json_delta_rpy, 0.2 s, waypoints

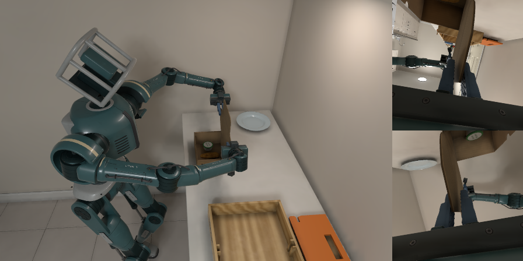R 519 208 1017, -29 89 -35, -95 -30 0, 12. L 437 468 1017, 29 -89 -34, 95 31 -2, 12. Base. Camera 602 -775 1825, -19 78 -60, 97 24 0

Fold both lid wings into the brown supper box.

{"right": {"position": {"x": -2.4, "y": 7.6, "z": -35.0}, "rotation": {"roll": 0.0, "pitch": 0.0, "yaw": -2.5}, "grip": 0.08}, "left": {"position": {"x": 1.2, "y": -7.0, "z": -36.0}, "rotation": {"roll": 0.0, "pitch": 0.0, "yaw": 2.5}, "grip": 0.08}, "base": {"forward": -0.3, "left": 0.2, "turn_left": 0.0}}
